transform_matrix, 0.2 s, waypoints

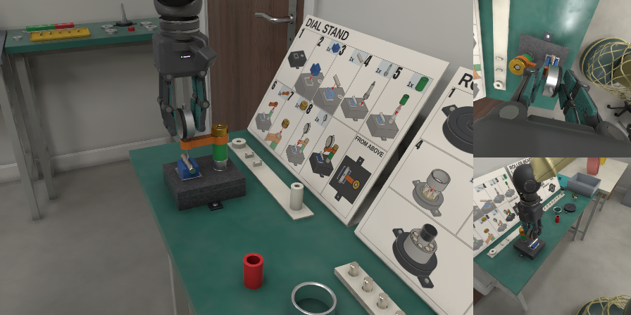R 688 -52 151, -2 0 -100, -100 8 2, 37. Camera 450 -730 460, 39 79 -48, 89 -45 -1
matrix: -0.083 -0.996 -0.023 0.688 -0.997 0.083 0.000 -0.052 0.002 0.022 -1.000 0.151; gripper: 0.037

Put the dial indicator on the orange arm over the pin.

matrix: -0.083 -0.996 -0.022 0.674 -0.997 0.083 -0.001 -0.057 0.003 0.021 -1.000 0.191; gripper: 0.071
